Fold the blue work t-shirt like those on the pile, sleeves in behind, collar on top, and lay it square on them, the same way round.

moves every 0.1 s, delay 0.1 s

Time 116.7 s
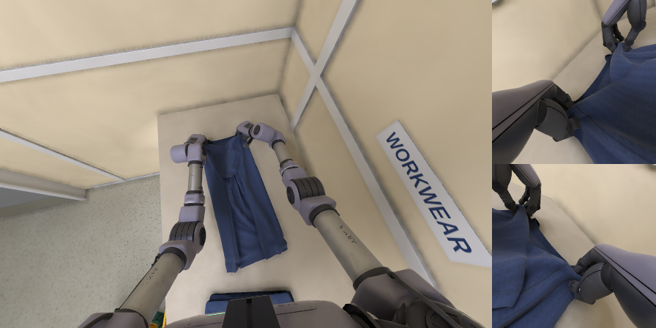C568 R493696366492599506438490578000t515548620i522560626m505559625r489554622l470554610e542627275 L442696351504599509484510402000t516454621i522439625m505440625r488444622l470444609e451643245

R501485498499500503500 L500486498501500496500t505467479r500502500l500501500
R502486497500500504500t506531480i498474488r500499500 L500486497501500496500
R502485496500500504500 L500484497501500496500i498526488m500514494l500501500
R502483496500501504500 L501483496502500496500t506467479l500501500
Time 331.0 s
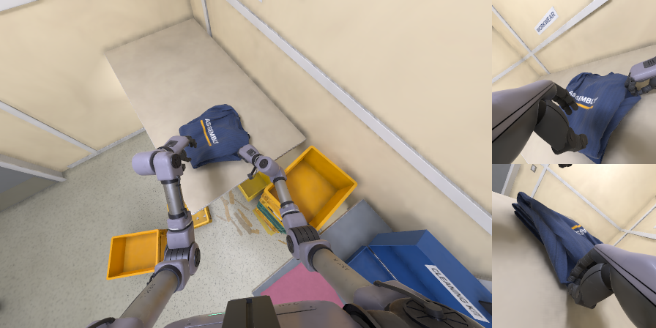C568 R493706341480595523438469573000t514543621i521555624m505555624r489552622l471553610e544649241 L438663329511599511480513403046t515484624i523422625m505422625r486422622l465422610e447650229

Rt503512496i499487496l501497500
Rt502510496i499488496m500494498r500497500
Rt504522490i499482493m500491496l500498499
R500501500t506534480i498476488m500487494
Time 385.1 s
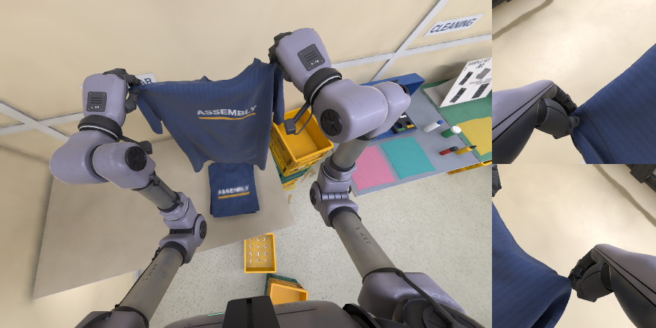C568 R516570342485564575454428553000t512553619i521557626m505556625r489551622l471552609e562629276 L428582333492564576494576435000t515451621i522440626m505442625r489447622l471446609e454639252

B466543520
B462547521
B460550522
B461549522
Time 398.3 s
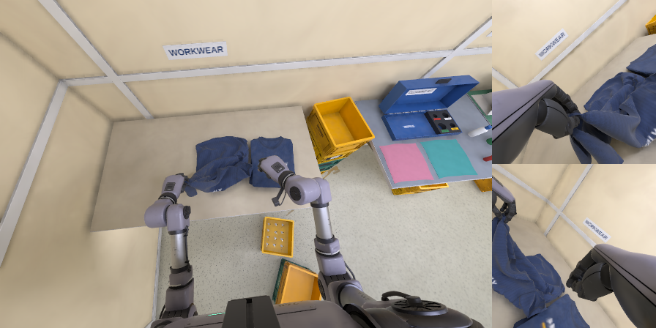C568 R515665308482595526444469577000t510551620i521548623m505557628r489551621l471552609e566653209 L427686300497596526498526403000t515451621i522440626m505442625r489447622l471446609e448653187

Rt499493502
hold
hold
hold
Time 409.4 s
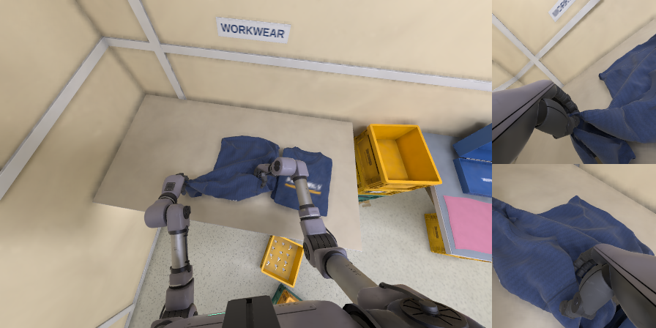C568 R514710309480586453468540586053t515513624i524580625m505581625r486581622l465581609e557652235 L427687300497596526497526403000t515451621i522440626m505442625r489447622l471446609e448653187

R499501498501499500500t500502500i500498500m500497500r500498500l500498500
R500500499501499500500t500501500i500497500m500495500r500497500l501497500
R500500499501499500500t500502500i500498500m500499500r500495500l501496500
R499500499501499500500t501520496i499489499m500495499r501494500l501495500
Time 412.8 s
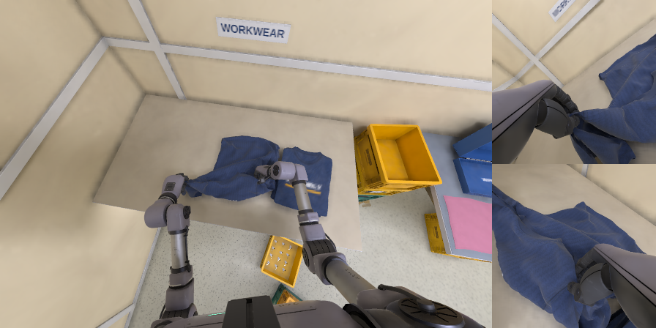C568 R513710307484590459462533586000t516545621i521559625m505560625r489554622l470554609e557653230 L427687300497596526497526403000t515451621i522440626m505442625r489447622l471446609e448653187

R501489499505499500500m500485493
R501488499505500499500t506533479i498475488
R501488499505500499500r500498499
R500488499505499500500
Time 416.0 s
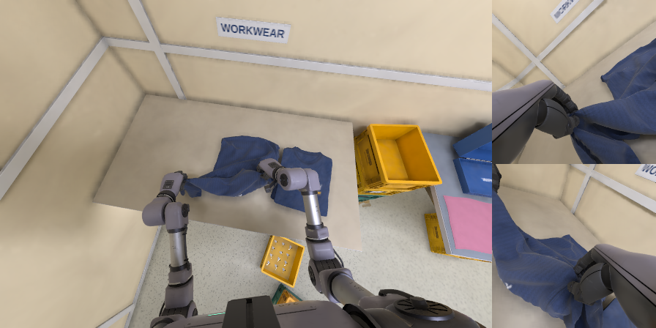C568 R516683310486599495458499591000t516545621i521559625m505560626r489553622l471553609e561654218 L426682302497596527497527404000t515451621i522440626m505442625r489447622l471446609e447653189

R503476510507499500500 L497482509501500500500
R503476510507499500500t505533479 L497481509502500500500
R502476510507499501500 L497482508
R502476509507499501500 L497481509501500500500
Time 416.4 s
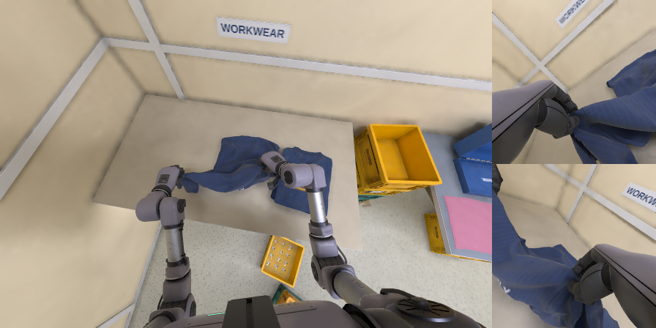C568 R517673315485599505456489589000t516546621i522559625m505560626r489553622l471553609e564654221 L425673306497596529497529404000t515451621i522440626m505442625r489447622l471446609e445654194

R502476509507499500500 L498481509501500500500
R502476510507499500500 L498480509502500500500
R502476510507499501500 L497480509
R502476509507499501500 L497480509501500500500
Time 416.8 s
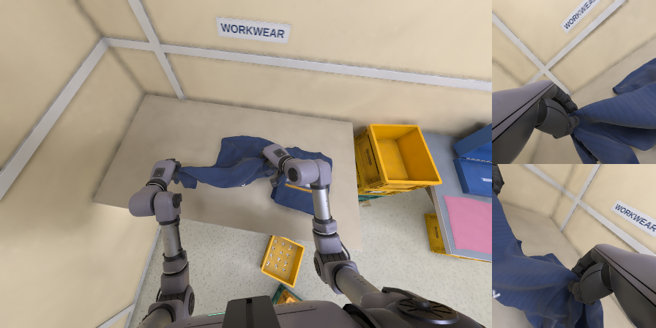C568 R518662320485598516455479587000t516546621i522559625m505560626r489553622l471553609e566653225 L424665310497595531497531405000t515451621i522440626m505442625r489447622l471446609e443654200

R502475509507499500500 L497479509501500501500
R502476509507499500500 L497479509502500501500
R502476508507499501500 L497480508
R502476508507499501500 L497479508501500500500
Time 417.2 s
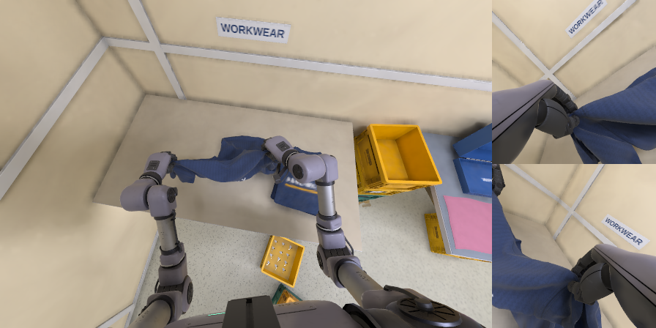C568 R519653324484596524454471584000t516546621i522559626m505560626r489553622l471553609e568652228 L423657314496594533497533406000t515451621i522440626m505442625r489447622l471446609e442654204

R502475509507500500500 L497478509503500500500
R501475509506500500500 L497478508505500500500
R500475508506500500500 L497477507505500500500
R500474508506500500500 L497476508505500501500
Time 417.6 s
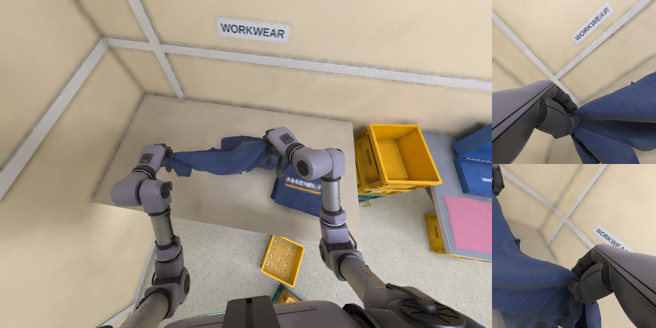C568 R519642328484593534453463580000t516546621i522559626m505560626r489553622l471553609e570651233 L422647317496592538497538407000t515451621i522440626m505442625r489447622l471446609e439654210

R500473508506500500500i498474488 L496475508505500501500
R500473508506500500500 L496475508505500501500
R500473508506500500500l500499500 L497475508506500500500
R500474508506501499500 L497475508506500500500
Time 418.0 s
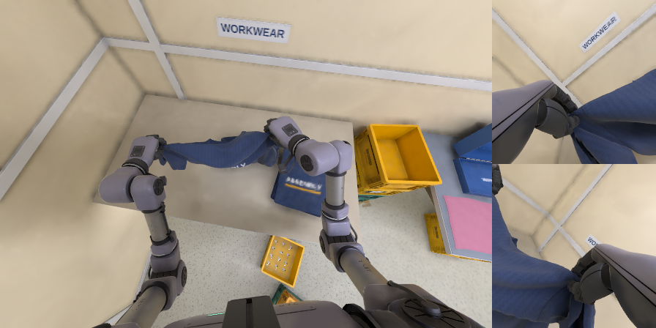C568 R519630331484589542453456577000t516546621i522560626m505560626r489553622l471553609e571649239 L420636321495589545497545411000t515451621i522440626m505442625r489447622l471446609e437653216

R500473508506501499500 L497474508505500501500
R499473508506500500500 L496475508505500501500
R499474508506500500500 L497475508505500500500
R499475507506500500500 L497475507505500500500
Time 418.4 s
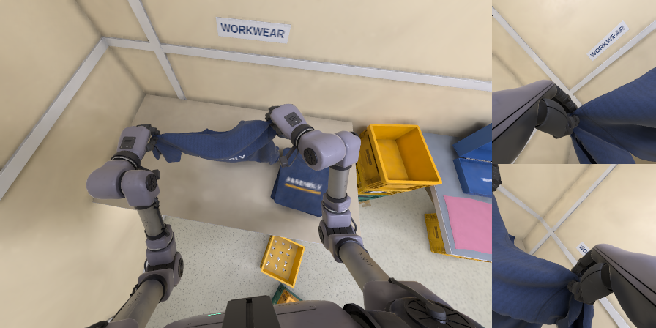C568 R519618335485585550454449573000t516546621i522560626m505560626r489553622l471552609e570647247 L419625325495585552496552414000t515451621i522440626m505442625r489447622l471446609e433651221

R499476507506500500500 L497476507505500501500
R499477507506500500500m500484492 L497477507506500501500
R499477507506500500500 L497478507506500500500
R499478507506500500500 L498478507505500500500
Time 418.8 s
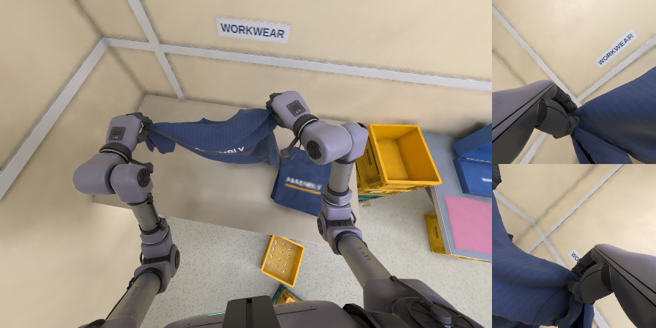C568 R519607339485581557454443568000t516546621i522560626m505560626r489553622l471552609e569644253 L417615328494581558496558419000t515451621i522440626m505442625r489447622l471446609e431649227

R500479507505501500500 L498479507504500501500
R500480507505501500500 L498481506504500501500
R499480507505500500500 L498481506505500500500
R499481506504500500500 L498481506504500500500
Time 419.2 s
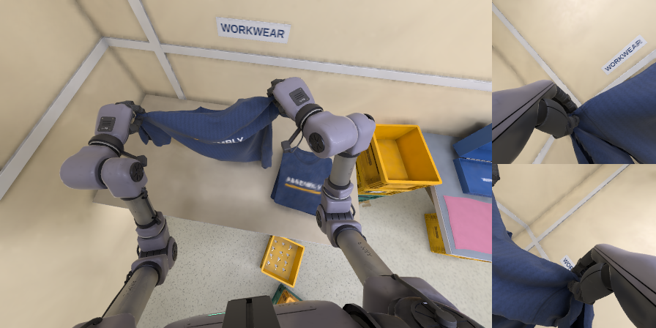C568 R519597342486575564454438563000t516547621i522560626m505561626r489553622l471552609e567640260 L416605332494576564496564423000t515451621i522440626m505442625r489447622l471446609e428647234

R499480506505500501500 L498481507504500501500
R499482506505500501500 L498482507504500501500
R500482506505500500500 L499482506504500500500
R500482506505501500500 L499482506504499500500
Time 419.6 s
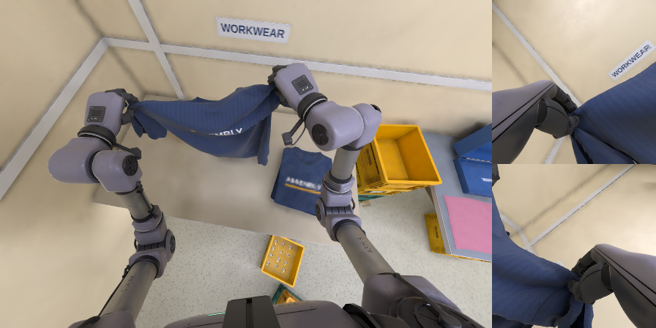C568 R518589345485571569454433559000t516547621i522560626m505561626r489553622l471552609e566637264 L416596335493573569495568427000t515451621i522440626m505442625r489447622l471446609e427644240

R499482506505501500500 L499483506504499501500
R499483506505500501500 L499483505504500501500
R499484506505500501500 L498484505504500500500
R500485505504500500500r500498500 L498484506504500500500
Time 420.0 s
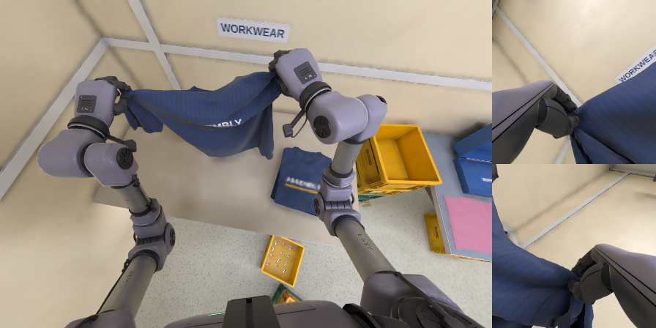C568 R518581348485566574455429554000t516547621i522560626m505561626r489553622l471552609e565634268 L415589337492568573495572431000t515451621i522440626m505442625r489447622l471446609e427641244

R499485505505500500500 L499484506504500501500
R499486505505501500500 L499485505504500501500
R499492503 L500491502503500500500
R500497501501500500500 L500497501
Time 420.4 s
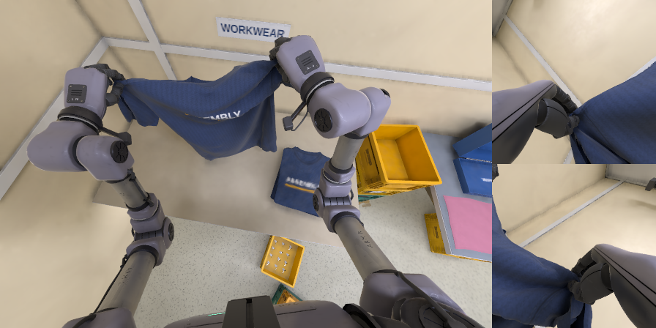C568 R518576350486561578455426550000t516547621i522560626m505561626r489552623l471552609e563633271 L415583340492565576494576435000t515451621i522440626m505442625r489447622l471446609e427639247

hold
hold
hold
hold
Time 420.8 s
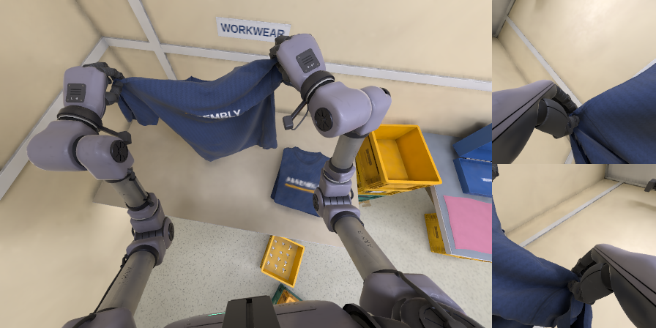C568 R518576350486561578455426550000t516547621i522560626m505561626r489552623l471552609e564633271 L415583340492564576495576435000t515451621i522440626m505442625r489447622l471446609e427639247

L500500499
hold
hold
L499500500
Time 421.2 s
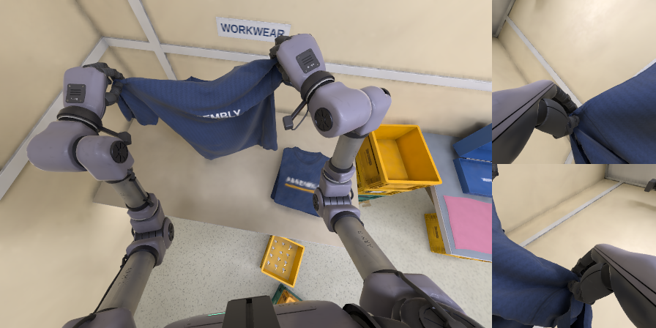C568 R518576350486561578455426550000t516547621i522560626m505561626r489552623l471552609e564633271 L415583339492564576495576435000t515451621i522440626m505442625r489447622l471446609e427639247

hold
hold
hold
R500498500 L500499500
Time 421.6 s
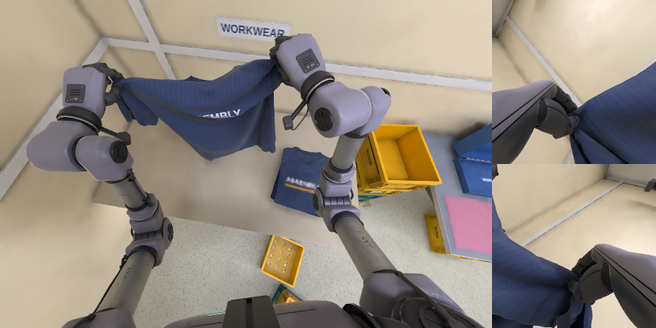C568 R518576350486561578455426550000t516547621i522560626m505561626r489552623l471552609e564633271 L414583339492564576495576435000t515451621i522440626m505442625r489447622l471446609e426639247

R500494500e500494501 L500494500e500494501
R500487500e500487500 L500487500e500487500
R500480500e500481500 L500481500e500481500
R500476500e500477503 L500476500e499477503
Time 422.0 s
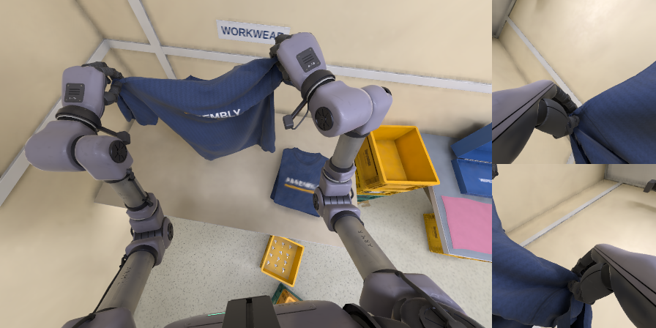C568 R518575350486561578455426550000t516547621i522560626m505561626r489552623l471552609e564633271 L414583339492564576495576435000t515451621i522440626m505442625r489447622l471446609e426640247

R500475500e500476504 L500474500e499477505
R500478500e500478502 L500477500e500479503
R500480500e500480500 L500480500e500480500
R500480500e500480499 L500481500e500480499
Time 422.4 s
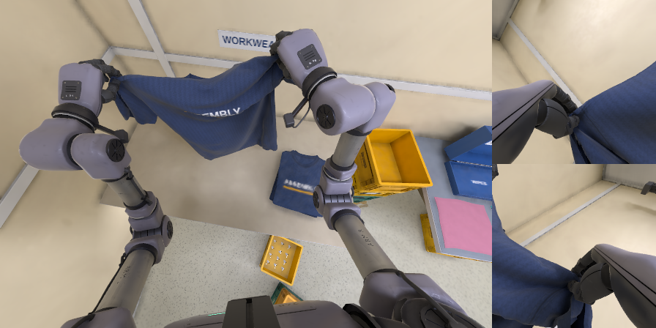C568 R518573350486561578455426550000t516547621i522560626m505561626r489552623l471552609e564632272 L414581339492564576495576435000t515451621i522440626m505442625r489447622l471446609e426639249

R500480500e500480500 L500481500e500480499
R500481500e500480499 L500481500e500480499
R500480500e500480500 L500480500e500480500
R500481500e500481500 L500481500e500481500
